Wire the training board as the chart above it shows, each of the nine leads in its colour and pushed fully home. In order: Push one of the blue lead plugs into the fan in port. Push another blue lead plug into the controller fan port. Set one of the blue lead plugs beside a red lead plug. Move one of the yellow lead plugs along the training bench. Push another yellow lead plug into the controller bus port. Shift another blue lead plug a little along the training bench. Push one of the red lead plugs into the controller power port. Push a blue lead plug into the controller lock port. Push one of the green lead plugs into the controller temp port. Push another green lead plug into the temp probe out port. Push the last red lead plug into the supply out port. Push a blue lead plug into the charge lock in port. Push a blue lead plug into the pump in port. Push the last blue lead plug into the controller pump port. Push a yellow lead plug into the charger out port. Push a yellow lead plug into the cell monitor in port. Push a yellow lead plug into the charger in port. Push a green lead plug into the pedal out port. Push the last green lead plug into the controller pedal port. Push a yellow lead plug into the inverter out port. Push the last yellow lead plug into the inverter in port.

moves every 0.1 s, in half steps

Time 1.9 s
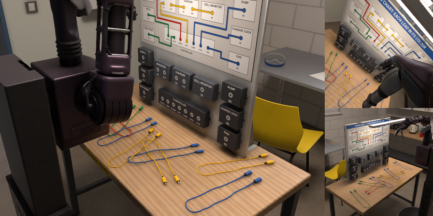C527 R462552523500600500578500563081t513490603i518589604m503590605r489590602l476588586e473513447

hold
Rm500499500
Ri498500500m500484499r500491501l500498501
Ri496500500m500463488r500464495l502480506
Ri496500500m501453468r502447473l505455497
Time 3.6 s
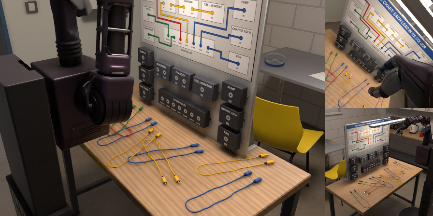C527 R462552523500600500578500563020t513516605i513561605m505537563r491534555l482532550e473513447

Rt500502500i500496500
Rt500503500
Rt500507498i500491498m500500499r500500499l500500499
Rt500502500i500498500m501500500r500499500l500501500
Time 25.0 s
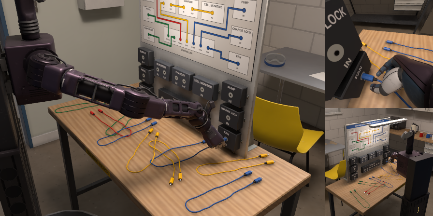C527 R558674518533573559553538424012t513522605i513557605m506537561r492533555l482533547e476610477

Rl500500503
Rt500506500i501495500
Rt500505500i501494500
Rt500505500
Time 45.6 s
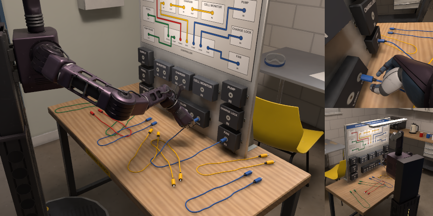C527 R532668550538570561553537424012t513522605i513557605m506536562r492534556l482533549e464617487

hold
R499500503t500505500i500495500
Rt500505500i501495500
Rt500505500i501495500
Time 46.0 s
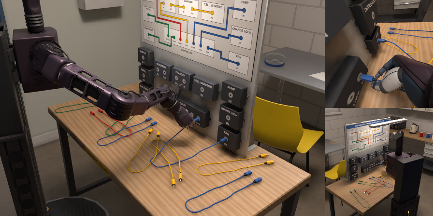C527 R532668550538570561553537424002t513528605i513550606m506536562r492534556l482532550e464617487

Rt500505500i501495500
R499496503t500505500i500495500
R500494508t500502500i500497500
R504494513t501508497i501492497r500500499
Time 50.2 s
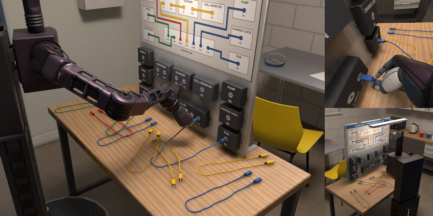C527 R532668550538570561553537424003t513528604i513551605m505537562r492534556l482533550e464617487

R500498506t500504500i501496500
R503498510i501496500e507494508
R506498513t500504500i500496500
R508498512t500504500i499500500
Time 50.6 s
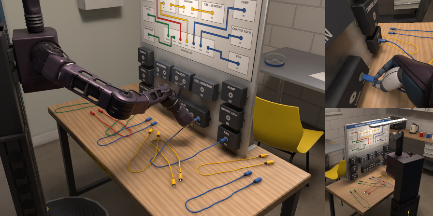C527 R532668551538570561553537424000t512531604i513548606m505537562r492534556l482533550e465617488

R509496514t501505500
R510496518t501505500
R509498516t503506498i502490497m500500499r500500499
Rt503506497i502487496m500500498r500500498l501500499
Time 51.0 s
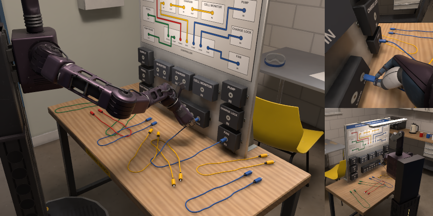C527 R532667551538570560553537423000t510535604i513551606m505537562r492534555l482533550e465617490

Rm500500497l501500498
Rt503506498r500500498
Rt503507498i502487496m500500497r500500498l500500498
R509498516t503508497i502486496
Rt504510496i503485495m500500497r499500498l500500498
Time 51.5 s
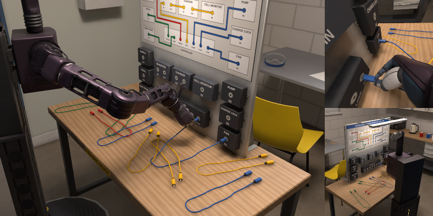C527 R533667551538570560552537423000t510535604i513549606m505537558r492533552l482533547e465617490

R511498515t504511496i503484494
R511500515
R511502515t504513495i503482493m500500498r500501498l500501499
R510502518t504514495i503481493
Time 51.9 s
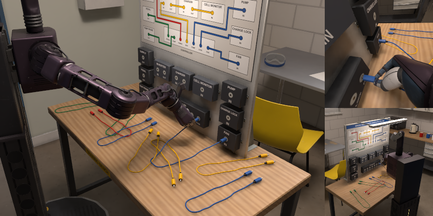C527 R533668551538570560552537423000t510535603i513549606m505537556r492534550l482534545e465617490

Rt504515494i504480492m500500498r500501498l500501498
R508498520
Rt503515494i501479491m500501498r500501498
R508498520
hold
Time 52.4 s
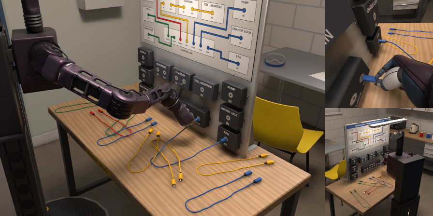C527 R533668551538571560552537423000t510536603i513549606m505538553r492535548l482534544e465617490

hold
R505500511t504513495i503481492m500499501r500501500
R499500504t504502498i502491496m500498503r500500501l500500501
R501500504t502490501i499503499m500499507r500499505l501499505
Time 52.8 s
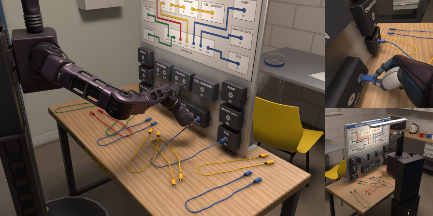C527 R532668550538570560553537423000t513534604i516548606m505537555r492535548l482534544e465617489

R502500508t499487500i496508499m500501506r500499504l500499504
R499500503t500487501i498510500m500500505
R492500496i497508500m500499503r500500502l500500501
Rt500498500i498503500m500499502l500500501
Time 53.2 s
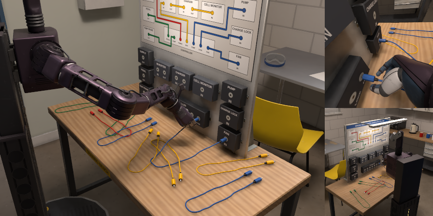C527 R532668551538570561553537424013t512521604i513557605m505537561r492534552l482533548e464617488

R492498496i499499500r500500502l500500501
Rr500500502l500500501
hold
hold
Rl501499501
R499500503
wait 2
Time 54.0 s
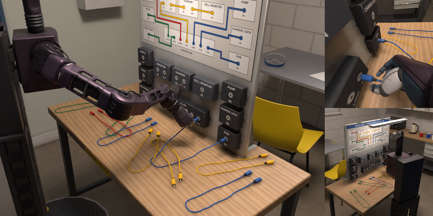C527 R532668550538570561553537424012t512522604i512557605m505536562r492534555l482532550e464617488

hold
R496496501t500504500i500495500
R496494501
Rt500504500i501494500
R498496501t500503500i501494500
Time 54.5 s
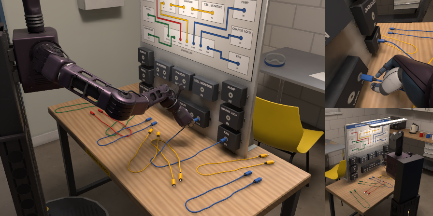C527 R531668550538570561553537424006t512525604i513552606m505536562r492534555l482532550e464617487

Rt500503500i501494500
Rt500503500i500494500
R500498506t500504500i500494499
R503498510t500504500i501495499
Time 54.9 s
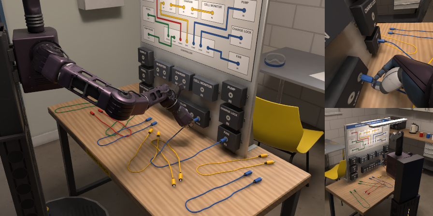C527 R532668550538570561553537424000t513528604i513546606m505536562r492534555l482532550e464617488

R505498511t500504500i500499499
R506498513t501502499i501495498
R509498516t502508497i502488496m500500498r500500499l500501499
R512496517t503514494i504482492m500500497r500500498l500500498
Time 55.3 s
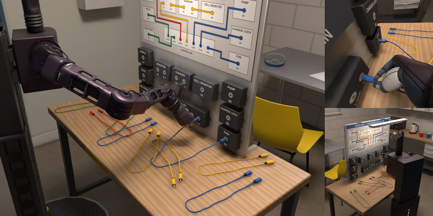C527 R532668551538570560553537424000t512531604i514545606m505536562r492534555l482533550e465617489

Rt503516494i504481492
Rt502510497i503487495m500500497r500500498l501500498
Rt501504499i501492497r500500498l501500498
Rt501504499m500500498r500500498
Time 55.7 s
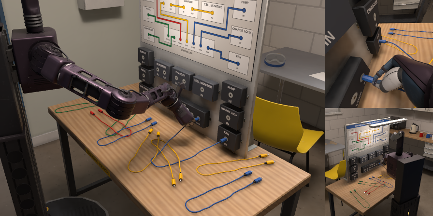C527 R533667551538570560553537423000t514533603i516544606m505536558r492534552l483533547e465617490

Rl500501499
hold
hold
R501502510t501500500i501497499m500500502r500500501l500500501
R499500504t500493501i499507500m500500504r500500502l500499502
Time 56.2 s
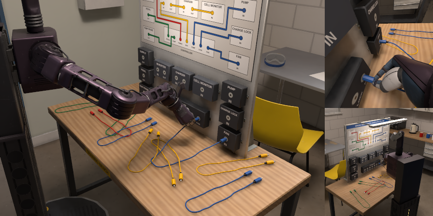C527 R533667551538570560553537424000t513532604i514545606m505536558r492534552l482534547e465617490

R499500503t500488501i499513500m500500505r500500504l500499503
R495500497t500488501i499514500m500500502l500499502
R481494487t500493500i499512499m500500502
R464488473501500502500i500504500l500500501
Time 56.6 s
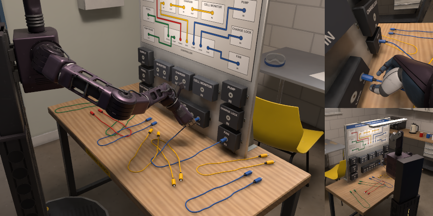C527 R531666550538570561553537424015t512520605i513560605m505536562r492534555l482532549e464617488

R448482460503500503500e480480441
R435480453508500504500i500498500e472474429
R430478449510500505500
R430478449511500507500i500499500
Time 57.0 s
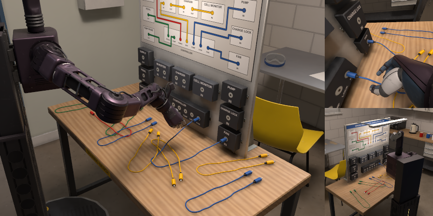C527 R519663540536568564552542426015t513520604i513559605m505536562r492534555l482533550e459613475

R438478454508500506500
R447482464506500506500
R468490478
hold
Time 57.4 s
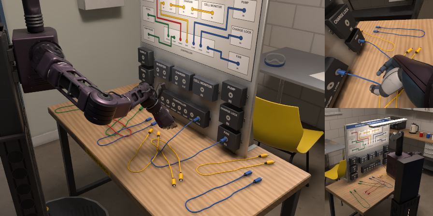C527 R510660534534566566550547427015t513520604i513559605m505536562r492534555l482533550e452608465

hold
hold
R499498503
hold
B494504505
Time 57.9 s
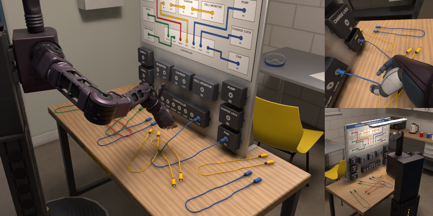C527 R510660534534567566550547427015t513520604i513559605m505536562r492534555l482533550e452608464

B484511514
B472519523
B462525530
B454530536
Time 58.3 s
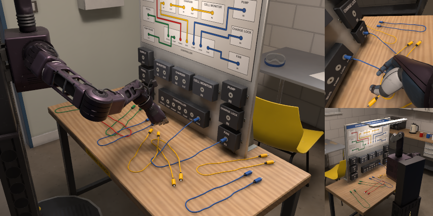C527 R499660545530567568554547431015t513520604i513559605m505536562r492534555l482533550e445608472

B450533541
B449533542
B450533541
B455530537
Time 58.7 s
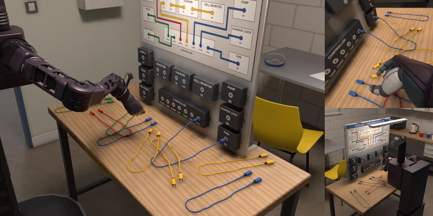C527 R472659566521567572563547438015t513520604i513559605m505536562r492534555l482533550e427608487

B462526532
B471519524
B481512515
hold
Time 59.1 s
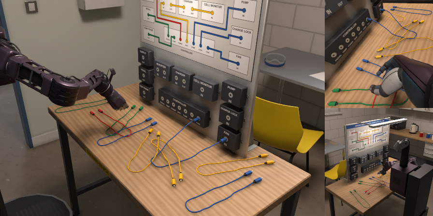C527 R454659577516567573567547443015t513520604i513559605m505536562r492534555l482533550e416608494

hold
hold
hold
hold
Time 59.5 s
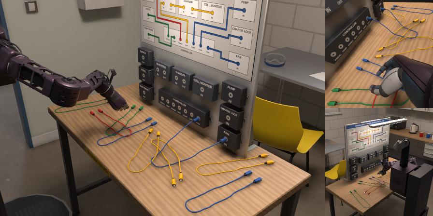C527 R455660577516567573567547443015t513520604i513559605m505536562r492534555l482533550e416608494

hold
hold
hold
R512508513495504497500
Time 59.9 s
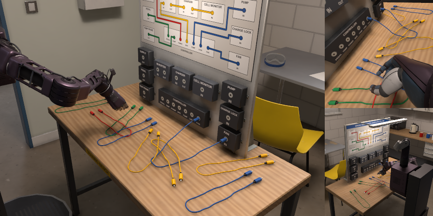C527 R454660577516567573567547443015t513520604i513559605m505536562r492534555l482533550e416608494

R531512526487510493500
R553510536479516488500
R566504538474520479500
R561518533473518475500
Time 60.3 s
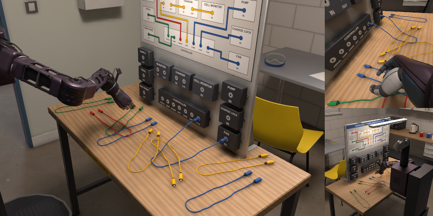C527 R464662582527573563565534432015t513520604i513559605m505536562r492534555l482533550e420613507

R544540528475512474500
R527562521479506479500e501534563
R517574514482502483500e493536552
R509570510487500485500e490534543
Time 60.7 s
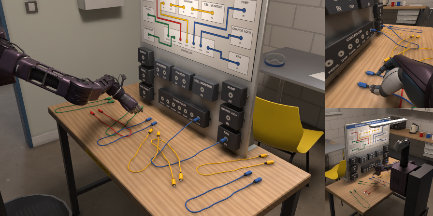C527 R472672586541576550564515425015t513520604i513559605m505536562r492534555l482533550e420619520

R504556507490500488500
R501530504
hold
hold
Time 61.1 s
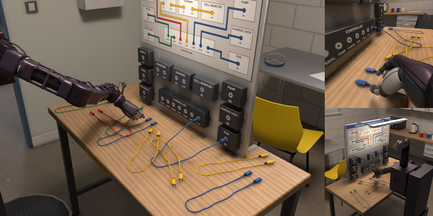C527 R473680587545576547565508424015t512520604i513559605m505536562r492534555l482533550e419623524

hold
R510508513495496497500
R525518526492492494500
R534530535491490492500
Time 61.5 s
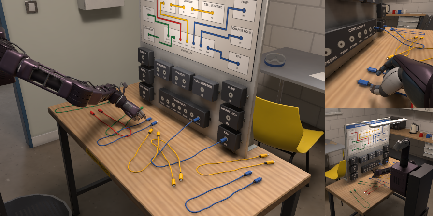C527 R475682589545577546567505426015t512520604i513559605m505536562r492534555l482533550e419624528

R534536535493490492500
R525536528494492495500
R513532515
R504520505499498498500
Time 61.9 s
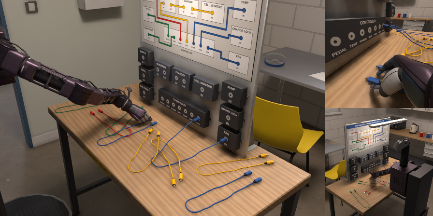C527 R481689595545577545571500429015t513520604i513559605m505536562r492534555l482533550e416628537

hold
hold
hold
Rt499504500i500495500
hold
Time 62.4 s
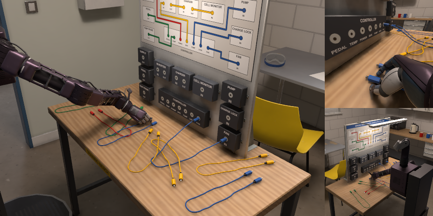C527 R481690595545577546571500430015t513520604i513559605m505536562r492534555l482533550e416628538

Rt499504500i500495500
Rt499504500i500494500
Rt499504500
Rt499505500i500494500
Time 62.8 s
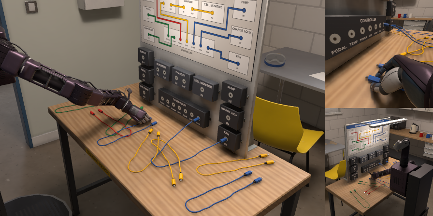C527 R481690595545577546571500430007t513525605i513552606m505536563r492534555l482533550e416628538

Rt499505500i500494500
Rt499501500
Rt500509497i502489496m500500499r500500499
Rt501518493i503482491m500500497r500500497l501500498
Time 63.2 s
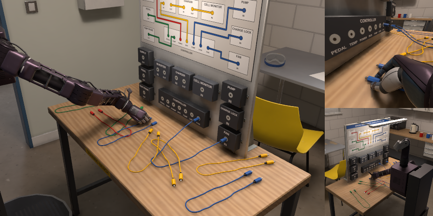C527 R481690595545577546571500430004t513526605i513548606m505536562r492534555l482533550e416628538

Rt502525489i504477488
Ri504479489m500500497
Rt502522492i504482492m500500497r500500498l501500498
R498496501t500513496i501488496r500500498
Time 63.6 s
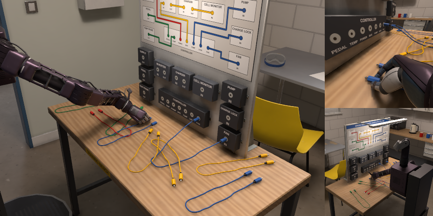C527 R481690595545577546571500430002t514527604i513548605m505536558r492534552l483533547e416628538

R498492501t500511497i502490497m500500497r500500498l500500498
R496484499i502489496r500500498l500500498
R494478500500498500500m500500497r500500498
R484470503501490502500t502512496r499500498l500501498e514480472
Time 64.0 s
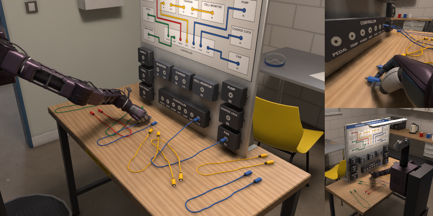C527 R480688595545577546571500430003t513526605i513548606m506537555r492534550l483533545e417627536

R469466510504480505500e517476459
R451462517507466508500i502490496m500501498r500501498e515472441
R434464525507452510500t502514495i502487495r500501499l500501499e513470435
R422472526507442508500t502517495i502485494r500501499
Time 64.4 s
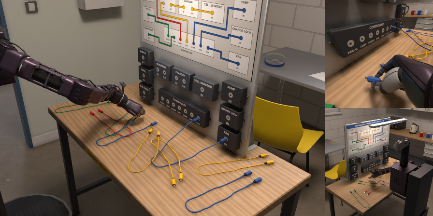C527 R472681598531577556584506446003t513527604i514548605m506537553r492535548l482534543e420622526

R415482524504440507500t502519493i503482492r500501499
R412490521502438506500t503521492i504480491l500501500
R411496517501438504500t503523491i504478490
R408500514500436500500t504523490i504477489
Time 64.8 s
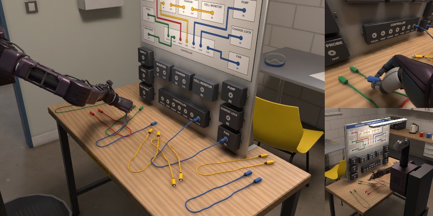C527 R457679602506577564597510479003t513528604i514548605m506538553r492536547l482535543e420619516

R409504511501436497500i504477489e500482466
R409510505501438496500
R410518499502438493500
R410528493503440491500
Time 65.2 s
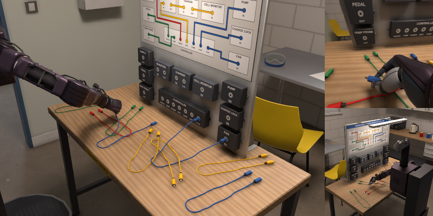C527 R436680603479577561596506526002t513528604i514548606m506538553r492536547l482535543e419617510

R419534490505446488500
R441540493504462492500
R467540496503480495500
R487528500502492499500t503520493i503480491r499501500
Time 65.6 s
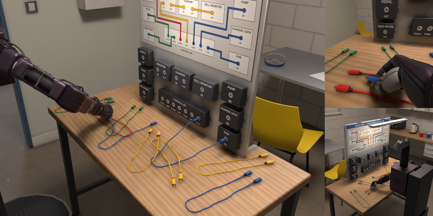C527 R424687602468577555587501550002t513528604i514548606m506538553r492536547l482535543e417621507

Rt503513496i502487495
R498500501t502510497i501489496
hold
hold
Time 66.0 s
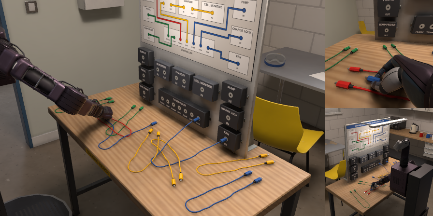C527 R424689601467576555586500552004t514527605i513548605m506538553r491536547l482535543e416622507

Rt502512496
hold
Rt502510497i502491497
Rt501504499i501496499
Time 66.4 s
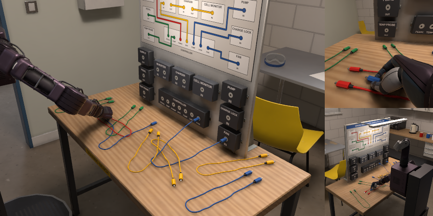C527 R424689601467576555586500552004t514527604i513548606m506538553r491536547l482535543e416622507

Rt500499500i500501500
Rt500497500i499503500
Rt500495500i499504500
Rt499492500i499509500m500499504r500498502l500499502
